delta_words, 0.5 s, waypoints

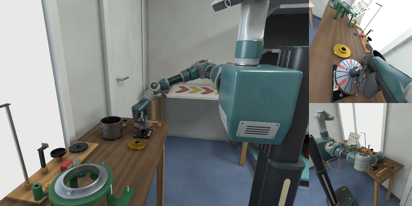R -84 411 950, -9 99 -8, -73 -12 -67, 0, tips 18 40 105, 19 53 107, 7 44 66, -10 41 59, -21 41 54. Base. Camera 469, 0 29 96, 100 0 0

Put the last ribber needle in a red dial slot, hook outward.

R down 1 near 1 open 1t500501499i500498499m500500500r500500500l500500500 B500500500
